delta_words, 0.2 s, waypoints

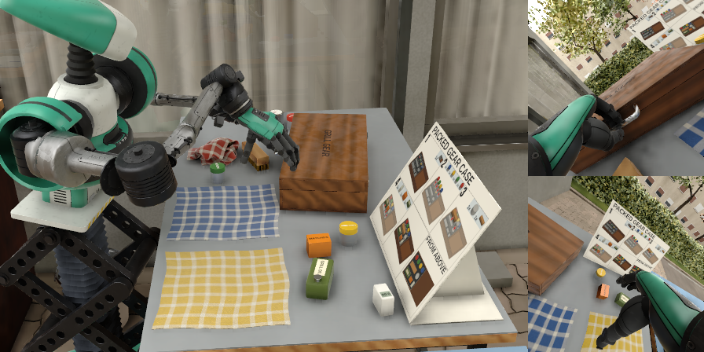R -8 658 1346, 0 100 0, 98 0 -20, 96, tips 15 -12 123, 21 106 124, 4 106 125, -13 107 122, -28 104 102. L 16 801 1729, 45 89 -6, -89 45 11, 2, tips 15 -38 124, 23 -56 125, 6 -55 125, -10 -41 60, -22 -40 54. Base. Camera 1702, -1 46 89, 100 3 0

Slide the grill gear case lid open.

R right 0 L up 1 tipaway 0 close 2t501497499i500501499m500502499r500500500l501500499 B500500500
